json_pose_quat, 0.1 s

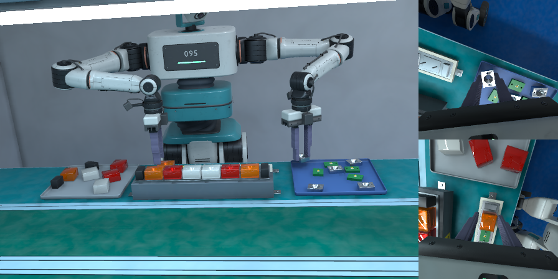R 345 -121 63, 1 0 -100, -100 2 -1, 53. L 340 372 45, 1 0 -100, -44 90 -1, 33. Base. Camera 1877 176 659, -94 -7 -33, -5 100 -7
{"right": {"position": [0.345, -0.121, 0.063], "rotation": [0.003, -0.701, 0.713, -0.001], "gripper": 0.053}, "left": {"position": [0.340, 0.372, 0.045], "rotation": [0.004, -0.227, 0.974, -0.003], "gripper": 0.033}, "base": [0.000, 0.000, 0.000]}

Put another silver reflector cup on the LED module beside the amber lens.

{"right": {"position": [0.356, -0.164, 0.071], "rotation": [-0.001, -0.740, 0.673, 0.000]}, "left": {"position": [0.342, 0.328, 0.055], "rotation": [0.004, -0.286, 0.958, -0.003], "gripper": 0.023}}
